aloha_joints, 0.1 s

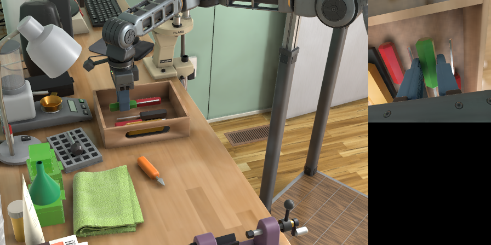R joints 81 85 -94 87 85 -87 -142, 762 -391 49, -1 1 -100, -53 -85 0, 24. Torso joints 422. Camera 1602 559 878, -62 -53 -58, -66 75 3
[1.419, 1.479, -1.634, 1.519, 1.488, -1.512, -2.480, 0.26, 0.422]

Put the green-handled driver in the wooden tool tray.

[1.418, 1.476, -1.635, 1.513, 1.486, -1.511, -2.485, 0.01, 0.422]
